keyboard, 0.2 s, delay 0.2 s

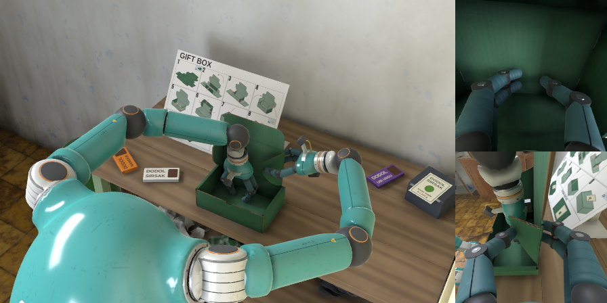R 133 1116 1251, -79 43 44, 49 1 87, 36, tips 0 -32 145, 12 21 147, -12 21 147. L 35 1252 1270, 4 100 6, -87 1 49, 29, tips 0 24 145, 12 -22 146, -12 -23 147. Base. Camera 2032, 0 65 76, 100 0 0

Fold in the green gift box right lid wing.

R> w2 x8 index 0 -3 0 middle 0 -4 0 L> z8
